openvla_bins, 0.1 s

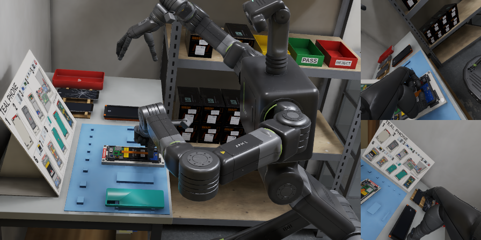R -144 -212 1656, -10 87 48, -99 -3 -15, 96, tips 15 -12 123, 21 106 124, 4 106 125, -13 107 122, -28 104 102. L -98 109 1576, -13 87 48, 9 49 -87, 6, tips 17 -32 107, 18 -62 108, 7 -44 71, -10 -41 62, -21 -39 57. Base. Camera 886, 11 -87 -48

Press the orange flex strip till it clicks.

128 128 128 128 128 128 255 128 128 128 128 128 128 128 128 128 128 128 128 128 128 128 124 127 128 128 129 127 15 128 128 128 128 128 128 128 128 128 128 128 129 128 128 129 128 128 128
